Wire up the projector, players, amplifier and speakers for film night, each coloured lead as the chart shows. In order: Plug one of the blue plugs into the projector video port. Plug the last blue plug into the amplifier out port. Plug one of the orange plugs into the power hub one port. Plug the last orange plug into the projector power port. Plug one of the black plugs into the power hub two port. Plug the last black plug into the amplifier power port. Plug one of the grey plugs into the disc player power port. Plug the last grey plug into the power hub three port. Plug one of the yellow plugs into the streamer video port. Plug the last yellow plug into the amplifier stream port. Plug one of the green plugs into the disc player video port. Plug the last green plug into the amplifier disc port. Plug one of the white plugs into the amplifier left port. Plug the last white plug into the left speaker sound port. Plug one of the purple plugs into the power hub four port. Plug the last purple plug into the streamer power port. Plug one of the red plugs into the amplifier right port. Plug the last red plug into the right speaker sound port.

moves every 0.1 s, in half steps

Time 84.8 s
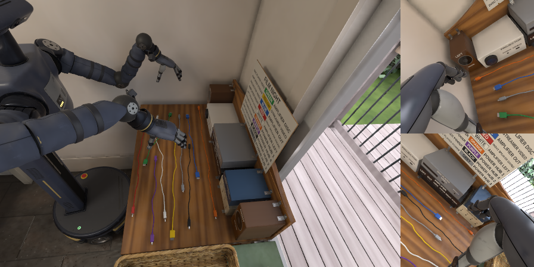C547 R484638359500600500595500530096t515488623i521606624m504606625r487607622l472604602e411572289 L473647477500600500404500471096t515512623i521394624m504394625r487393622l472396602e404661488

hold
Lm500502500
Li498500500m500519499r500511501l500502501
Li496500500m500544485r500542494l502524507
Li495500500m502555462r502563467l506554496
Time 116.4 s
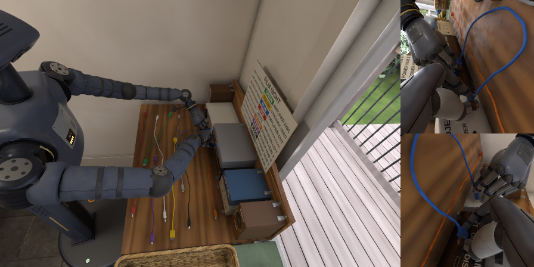C547 R534707418564576510486499599005t515532624i517560625m507545562r490543556l478542551e484638321 L526707447564577502490506599000t520463625i517446626m506456573r490459564l479460558e420661462

hold
Rt499532485i505468483 L524504501
R515504496t499516495i502484494 L517506499t495500500i499500500r500500501
R512504498t500499500i499500500 L509510498t495505500i498494500l500501501e494500505
Rt500498500i500501500e501492502 L509510498t495510500i498488500m500500501r500500502
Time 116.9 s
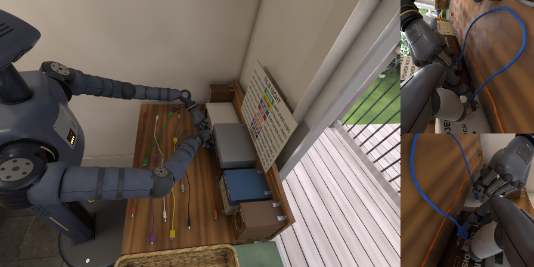C547 R534707418564576510486499599008t515531624i516562625m507545562r490543556l478542551e484639320 L526707446564576502490506599000t519464624i516445625m506456573r490459565l479461559e419662463

R510502497t500497500i500502500 L508506501t496511500i498486500l500500501
R502494496t500497500i501502500 L505496509t495512500i499486500l500500501
R493482495500502500500t500495500i500504500m500499503r500498502l500499502 L496484527500496500500t494512501i500495500
R487466490500514500500i499504500m500499506r500499504l500499503 L484468544500484500500t496507500
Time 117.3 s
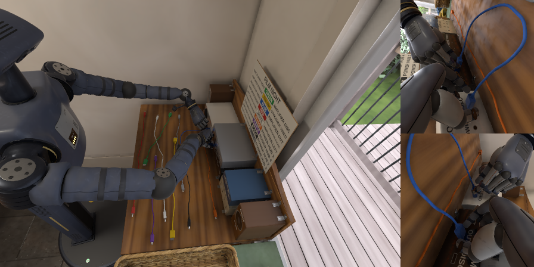C547 R534704417564576508488499599014t515527624i517567625m507544564r490542557l478541552e484637319 L526705450564577503488506599019t515477624i515429626m507456574r490459566l479461560e418661465

R481454479500528500500i499504500r500498507l501497504 L474458554500472500500t499500500
R479452468500536500500i499501500m500500506l501499505 L471456556500466500500t501498500
R486454457501538502500t500500501m500500506r500500504 L475462556500464500500
R495462445501538502500m500500502r500500502l500500503 L481470553500462500500
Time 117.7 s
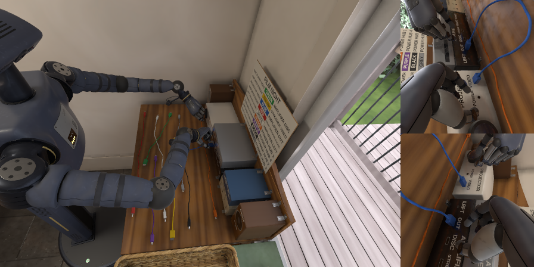C547 R530694409564577492514498599016t515525624i515569625m507544572r490541563l479539557e485639312 L520697463561577520463506593017t515476624i515431626m507456574r490459566l479461560e407659474

R499466437500538500500m500500502r500500502e504494466 L484474551501462502500t500499500
R498470427500540500500m500500502l500500502e504490463 L485478548501462502500
R499470422500540500500r500500502 L489482547500462500500
R501476418500538500500r500499501 L490486546498462501500
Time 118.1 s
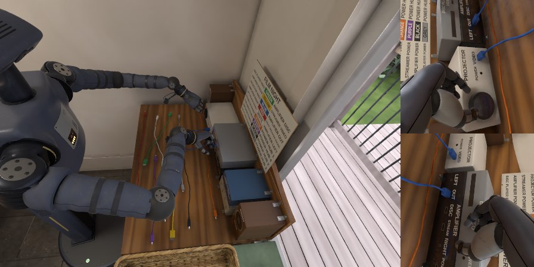C547 R530688392559577475542497591016t515525625i515569625m507543574r490541566l478539559e485638304 L517692474553577536438505579016t515475624i515431626m507456574r490459566l479461560e400656479

R506482414500538500500 L490490546498462501500
R509488411498538501500 L492496545500462500500
R507490410498538501500e497494461 L495498542501462502500
R507494410500538500500e497494464 L497500541501462502500
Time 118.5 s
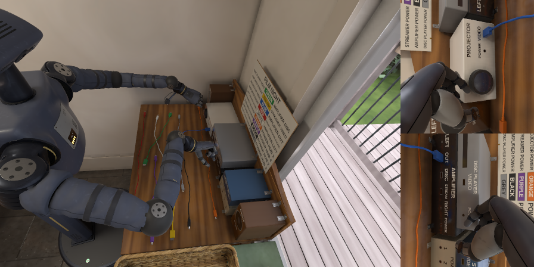C547 R531685372550577460566497575016t515525625i515569625m507543574r490540566l478539560e485638294 L515691484540578549419505558016t515475624i515431626m507456574r490459566l479461560e399656480

R510498410500540500500e494498461 L497504538500462500500
R513504410500540500500e493502465 L497508535500462500500
R513508413498538501500e491504466 L499510534501462502500
R511514417498538501500e492506471 L501512530501462502500
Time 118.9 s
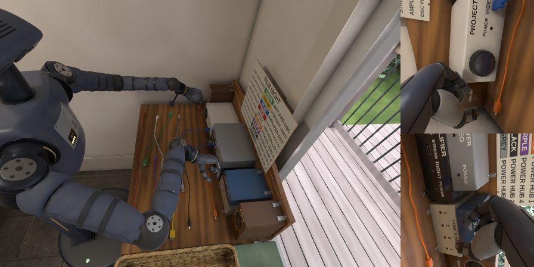C547 R533686353536577448584497554016t515525625i515569625m507543574r490540566l478539560e483638286 L514693492524578558406504534016t515475624i515431626m507456574r490459566l479461560e401659477

R512518422500538500500e491510476 L501514527501462502500
R513522426500538500500e492510483 L501516524501462502500
R512526434500538500500 L503516523501462502500
R509532444500538500500 L505520519500462500500
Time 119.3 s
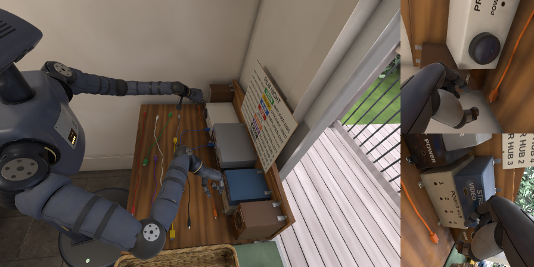C547 R535691337520578440596497528016t515525625i515569625m507543574r490540566l478539560e481640282 L514697498506578562400503506016t515475624i515431626m507456574r490459566l479461560e407663471

R511536453500538500500 L504522515500464500500
R507540464501532502500 L503522510501468502500
R504540473500526500500 L503520508501476502500
R503536485500514500500 L501516504503486500500
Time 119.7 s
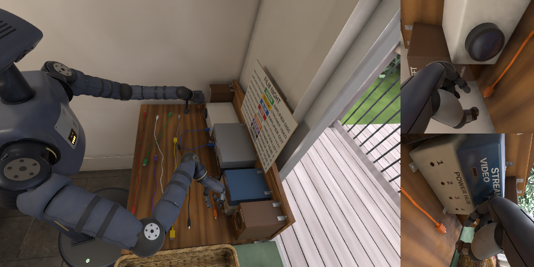C547 R536700330506578437600497506016t515525625i515569625m507543574r490540566l478539560e480645284 L514701500492578562401502485016t515475624i515431626m507456574r490459566l479461560e414665465

R502526493 L500512503
R499514498500500500500 L498508501500500500500
hold
hold
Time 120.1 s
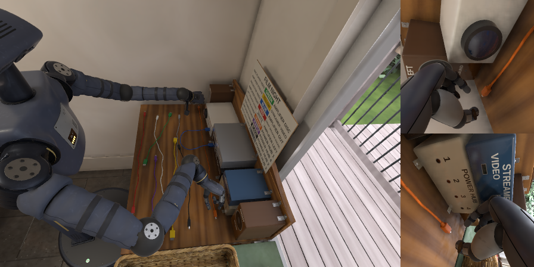C547 R536702329505578438600497505016t515525625i515569625m507543574r490540566l478539560e480646285 L514703500492578563401502484016t515475624i515431626m507456574r490459566l479461560e414665464

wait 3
L497496500
hold
L497498500
hold
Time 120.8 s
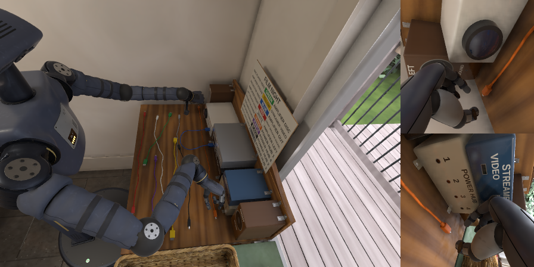C547 R536702329505578438600497505016t515525625i515569625m507543574r490540566l478539560e480646285 L514702500492578563401502484016t515475624i515431626m507456574r490459566l479461560e414665464

hold
R502504499500498500500t500503500i500499500 L500502500500502500500t500501500i499499500
R502508499500496500500t500504499i500497499 L500506500500506500500t500510500i499491500
R502510499500496500500t501513497i501489497m500500498r500500498l501500498 L498510501500508500500t500518500i500483500
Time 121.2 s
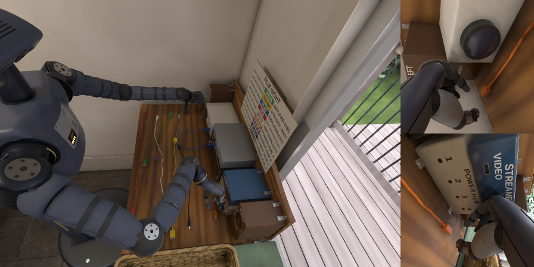C547 R536703329506578438600497507011t515529624i516567625m507543574r490540566l478539559e479647284 L514703500493577563401502487024t515480625i515426626m507456574r490459566l479461560e413665464

R503512500500496500500t500504499i500497499m499500500r500501500l501500500 L497512502500508500500t500516500i500484500
R503514500500496500500t501510497i501491498m500500498r500501499l500500499 L497512502500508500500t500510500
R501514502500496500500t499494502i499504502m500500501r500500501l500500501 L500512503500506500500
R503512500500496500500t500501500i500499500e501500502 L500512503500506500500
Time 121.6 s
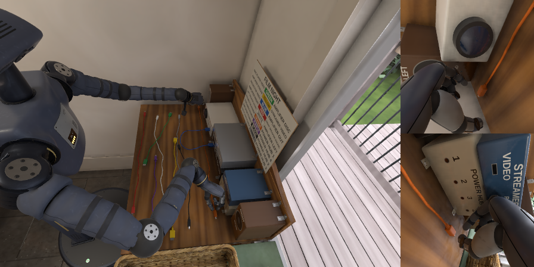C547 R537706329508578438599497510004t515534623i516562624m507543573r490540565l479539559e479648284 L514706501497577563400502492044t515494625i515413626m506456574r490459566l479461560e411666465

R503512500t499492502i499505502m500500502e501498502 L498514501
R503512500500498500500e501500502 L497514502500504500500
R503514500500496500500 L498512501499506498500
R502514499 L500512503
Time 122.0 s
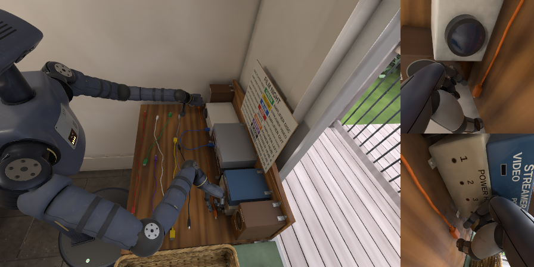C547 R538709329510578438599497512011t515528624i515565626m507543574r490540566l479539559e479648285 L513709501499578563400503496044t515494625i515413626m506456574r490459566l479461560e410667466

R502512499 L500512503500502500500
R502512499 L500512500
R503514500 L500512500
R503514500 L500514500
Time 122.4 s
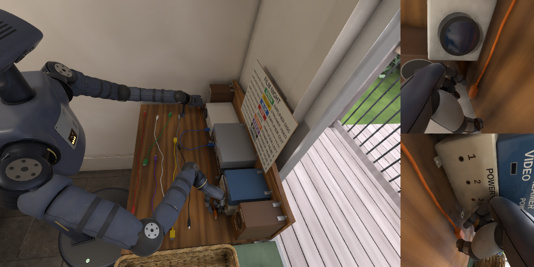C547 R538712329510578438599497512011t515528625i515565626m507543574r490540566l479539559e479649285 L513711502499578563400503496044t515494625i515413626m506456574r490459566l479461560e410667465

R502512499 L498514501
R500510500 L500510500
R500508500 L500508500
R500506500 L500506500
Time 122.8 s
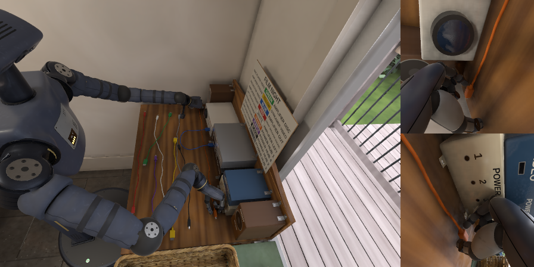C547 R538714329510578438599497512011t514528624i515565626m507543574r490540566l479539559e478650286 L513714502500578563400503496044t515494625i515413626m506456574r490459566l479461560e410668465

L498504501
R500504500
Rt502500500
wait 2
Rt503501500 Lt500493500i500506500
Lt500489500i500510500
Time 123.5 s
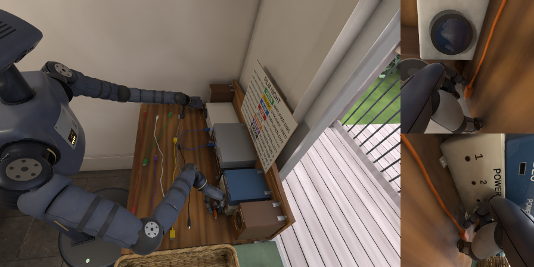C547 R538714329510578438599497512011t514528624i515565626m507543574r490540566l479539559e478650286 L513714502499578563400503496039t514490625i515416626m506456574r490459566l479461560e410668464

L502500499500498500500i500510500
Rt504501500i500501499 Lt501490500i500511500
L502500499500498500500t501491500i500513500
L502500499500496500500t501491500i501514500
